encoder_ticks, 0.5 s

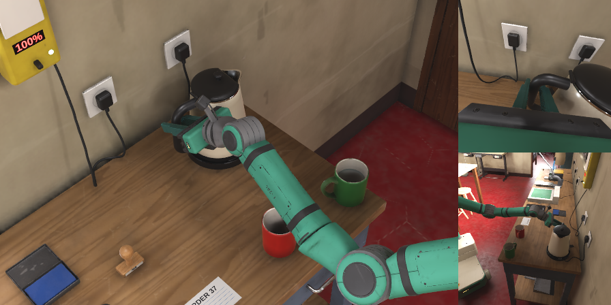R joints -85 53 51 71 155 45 -16, 582 777 148, 60 65 -46, 73 -68 -1, 24. Camera -554 564 1303, 67 5 -74, 2 -100 -4
1080,2652,2632,2852,3814,2561,1863,24

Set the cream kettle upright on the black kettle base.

1082,2652,2633,2851,3820,2562,1862,46
